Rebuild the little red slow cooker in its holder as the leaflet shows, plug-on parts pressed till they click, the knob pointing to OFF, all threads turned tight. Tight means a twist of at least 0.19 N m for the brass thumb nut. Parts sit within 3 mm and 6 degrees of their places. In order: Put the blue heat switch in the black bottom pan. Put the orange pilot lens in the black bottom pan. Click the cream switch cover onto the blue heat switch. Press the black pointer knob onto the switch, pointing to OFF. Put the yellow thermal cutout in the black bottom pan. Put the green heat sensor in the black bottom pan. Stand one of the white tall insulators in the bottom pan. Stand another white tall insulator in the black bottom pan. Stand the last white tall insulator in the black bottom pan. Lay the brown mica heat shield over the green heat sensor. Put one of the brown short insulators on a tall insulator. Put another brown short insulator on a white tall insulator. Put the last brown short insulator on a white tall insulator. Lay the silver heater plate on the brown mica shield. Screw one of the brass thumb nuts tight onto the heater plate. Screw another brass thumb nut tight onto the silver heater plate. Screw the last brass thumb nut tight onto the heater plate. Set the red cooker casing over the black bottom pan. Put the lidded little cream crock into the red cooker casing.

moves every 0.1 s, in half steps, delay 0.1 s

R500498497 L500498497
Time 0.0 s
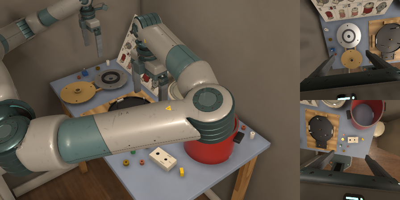C539 R498658442500600500560500420128e529601364 L428684572500600500560500420128e350650562

hold
R500494497
R497488497e500490503 Le501494499
R497480497e500482503 Le500490497
R497472497e500474503 L497500497e496484496
R499466499e501470501 L497500497e496482496
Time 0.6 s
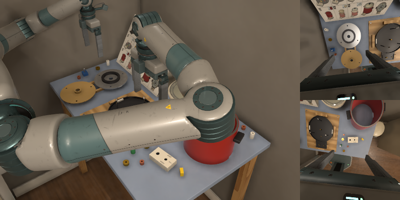C539 R498657442500600500560500420128e529600364 L428684572500600500560500420128e350650562

R500460497e501466501 Le494478494
R500456497e501460501 Le494476494
R500450497e501454501 Le494472494
R499446496e500450503 Le496470493
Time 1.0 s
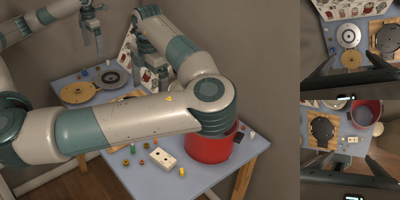C539 R498651442500600500560500420128e529594364 L428684572500600500560500420128e349646561

R497442497e500446503 Le494468492
R497440497e500444503 Le494466492
R499440499e500444503 Le494466492
R500438497e500444503 Le496466493
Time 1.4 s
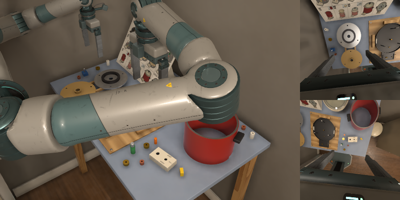C539 R498642442500600500560500420128e529586364 L428684572500600500560500420128e347641560

R500438497e500446503 Le497468492
R500438497e501446501 Le497466492
R499442496e501446501 Le499466490
R499446496e501446501 Le499464490
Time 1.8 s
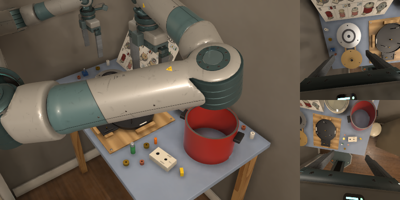C539 R498633442500600500560500420128e529577364 L428684572500600500560500420128e346636559

R499450496e501448501 Le500464492
R500454497e501454501 Le500468492
R500458497e500460503 Le501474493
R499464499e500468503 Le503480494
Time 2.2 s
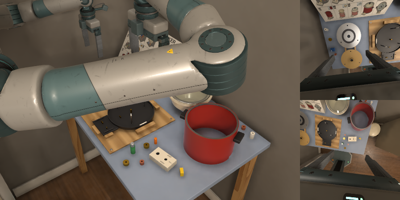C539 R498626442500600500560500420128e529568364 L428685572500600500560500420128e345630557

R499472499e500476503 L500496497
R499478499e500482503
hold
R499490496
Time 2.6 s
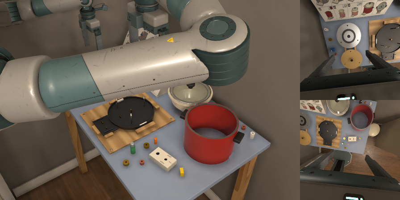C539 R498620442500600500560500420128e529564364 L428684572500600500560500420128e345627557

hold
R499496496
hold
hold
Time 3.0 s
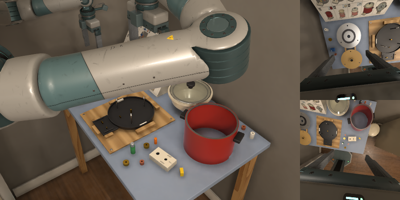C539 R498619442500600500560500420128e529563364 L428684572500600500560500420128e345627557

hold
B501500501
L500496494 B502499503
L503496492500502500500 B504498505
L506498489500504500500 B505497507
L509498486500506500500 B506497508
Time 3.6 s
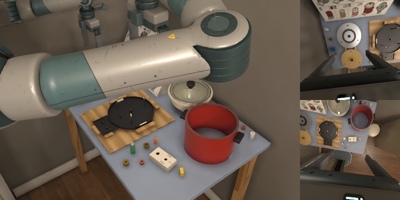C539 R498619443500600500560500420128e530563365 L427684572500600500560500420128e344627556

L512498483500506500500 B508496510
L512496480500506500500 B509496511
L513498479500506500500 B510495513
L515498478500508500500 B511495515
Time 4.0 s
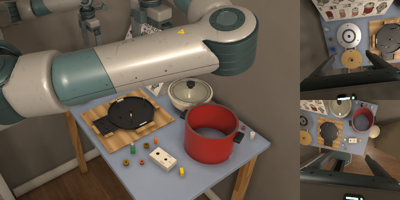C539 R501619447500600500562500422128e535563370 L428684573500600500560500420128e345627556

L515496475500508500500 B513494516
L517496474500510500500 B513494517
L519498473500510500500 B514494518
L520498470500510500500 B515494519
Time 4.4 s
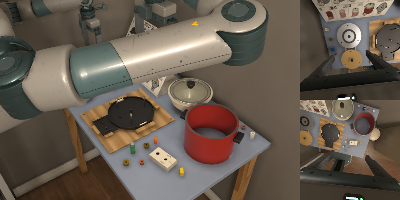C539 R504619454500600500566500425128e542563379 L428684573500600500560500420128e345628556

L520498471500510500500 B515493519
L522498470500510500500 B515493520
L521498468500512500500 B515493520
L520496467500512500500 B516493520
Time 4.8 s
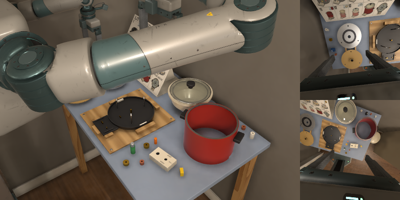C539 R507619463500600500570500429128e549563390 L428684573500600500560500420128e345629555

L521498467500512500500 B515493520
L521498468500510500500 B515493520
L520498469500510500500 B515493519
L519496471500510500500 B515493519
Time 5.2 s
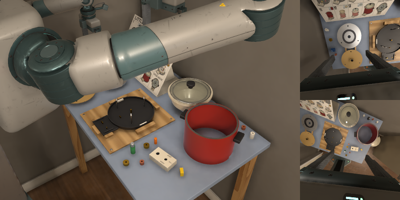C539 R510619472500600500574500433128e556563402 L428684573500600500560500420128e346630555

L520498473500510500500 B514494518
L518498472500510500500 B513494517
L517498474500510500500 B512495515
L514498476500508500500 B511495514
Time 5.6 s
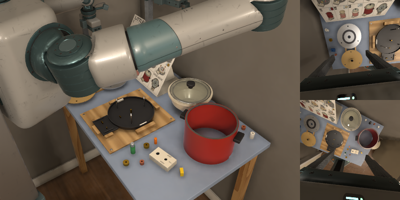C539 R513619480500600500577500437128e562563413 L428684573500600500560500420128e347631555

L513496479500508500500 B509496513
L512498480500506500500 B508496512
L511496483500506500500 B507496510
L509498484 B506497508
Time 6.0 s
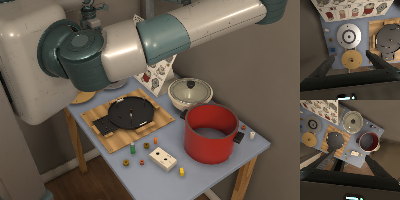C539 R514619487500600500580500440128e566563421 L428684573500600500560500420128e347632554

L510498488500504500500 B505498506
L504498491 B504499504
L502498495
hold
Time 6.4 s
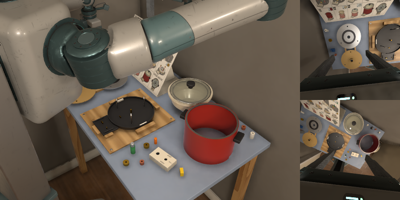C539 R514619490500600500581500442128e568563425 L429684573500600500560500420128e348633555

hold
hold
hold
hold
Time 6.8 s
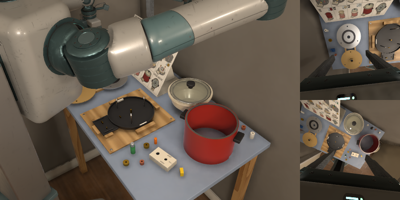C539 R514619490500600500581500442128e568563426 L429684573500600500559500419128e348633555

R495528491500508500500 L488518511502480499500
R492560484500514500500 L473538525503456496500
R487598475500524500500 L456562541504430495500
R485622470500528500460 L446576552508414494460
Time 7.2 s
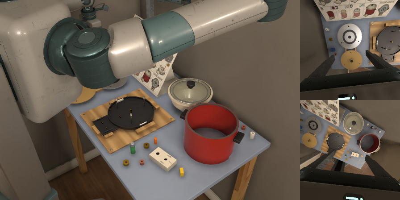C539 R514621490500600500580500440128e569564425 L428685574500600500563500422128e346634554

R483636466500532500460e513572491 L441586560509404495460
R484642463500534500460 L438590563512400496460
R484644463500534500500 L436592564511398499460
R484644463500534500460 L434592563513396498469
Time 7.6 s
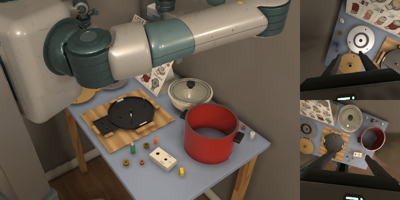C539 R512643485500600499569499427123e570575424 L419699583502600504593500464067e339639549

R484644463502534499460 L434590563512396501500
R484644463502534499460 L434590561512400501500
R482644464503534501474e496594488 L441578552511410503500
R482644464501536502500 L452564542510426502500
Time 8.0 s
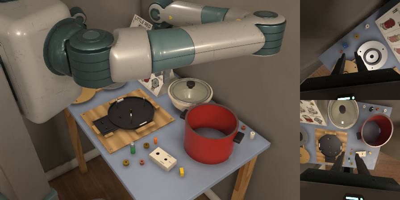C539 R509665480501600499554499416043e571589423 L409714593498600509598501519036e337645544

R482644464501536502500 L468542525508452503500
R484644463500536500500 L482522514505474502500
R484644463502534499500
R484644463502534499500
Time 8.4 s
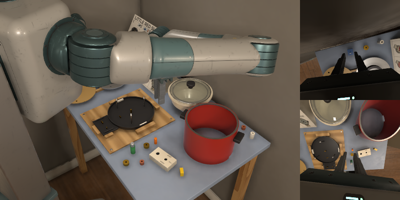C539 R507688475500600499537499407027e570605421 L403722599493599512587500549036e339649541

R484644463502534499500e477596478
R482642464502534499500e474592480
R484626468502530499500
R486602473502524499500
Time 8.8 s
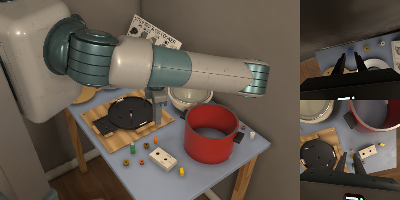C539 R504711470500600499519499402027e567620418 L403723599493599512586500551036e339649541

R493566481502516499500
R496536488
hold
hold
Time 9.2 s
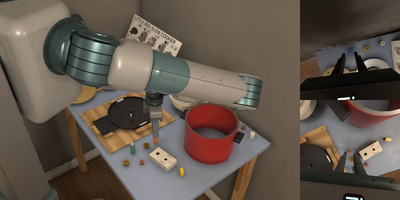C539 R503724467501600500508500400027e564629416 L403723599492599512586500550036e339649541

hold
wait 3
R501496497 L498496496
L500494496
hold
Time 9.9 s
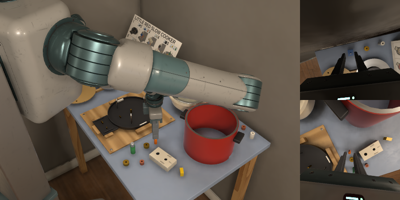C539 R503725467501600500508500400027e563629415 L403723599492599512586500550036e339649541

hold
hold
L500498500493500495500
L503498501486500491506
L503498501480498488500
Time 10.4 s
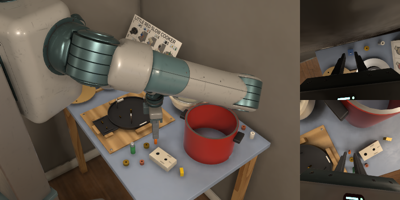C539 R503725467501600500508500400027e564629415 L403722599493599511586500550036e339649541

L503498501480498488500
hold
L502496499491500496500
L501496497496500497500
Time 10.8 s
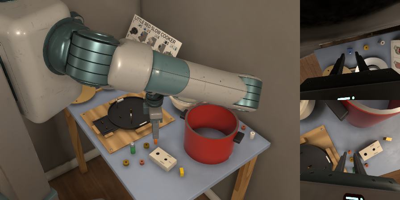C539 R503725467501600500508500400027e564629415 L403722599498600502586500551042e340648542

hold
hold
L499498498
hold
hold
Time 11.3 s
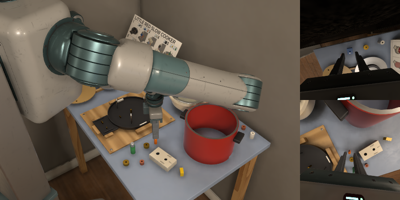C539 R503725467501600500508500400027e564629415 L403722599500600500586500551042e340648542

L499516498
L500536500501498502500
L499556498
L500566500
L499564498
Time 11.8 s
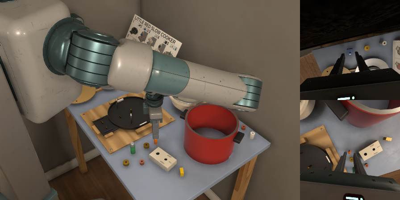C539 R503725467501600500508500400027e564629415 L403727600500600500586501552042e342650542

L501556497
L498536496
L501520497502500499500
hold
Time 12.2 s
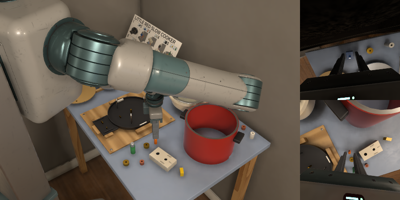C539 R503725467501600500508500400027e564629415 L403736600499600500586501552042e345653540

hold
L499498498
L499498498500500500460
L499498498500500500460e503494505
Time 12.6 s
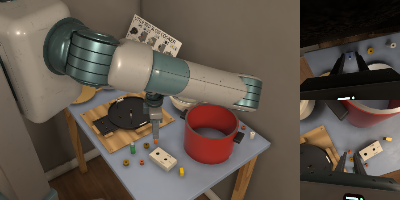C539 R503725467501600500508500400027e564629415 L403737600499600500586500552042e345653540

L499498498500500500469
hold
hold
hold
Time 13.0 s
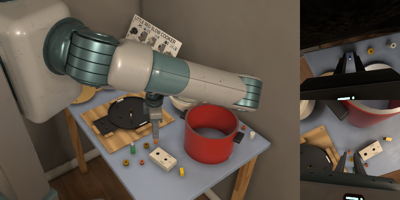C539 R503725467501600500508500400027e564629415 L403737600499600500586500552027e345653540

L502466495
L504438487
L512418462
L522420433
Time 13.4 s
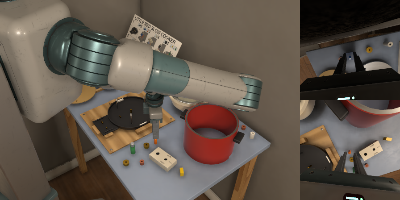C539 R503725467501600500508500400027e564629415 L404734599500600500586500552027e343652541

L535440401500498500500
L544460379
L547478364
L551484357497498499500
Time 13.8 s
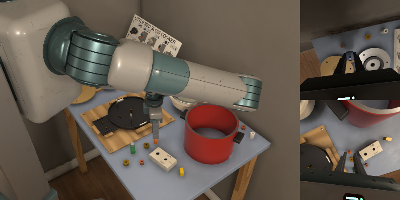C539 R503725467501600500508500400027e564629415 L409723585500600501585500552027e338652539

L550488356e503532471
L550488356497496499500
L551488357
L551488355
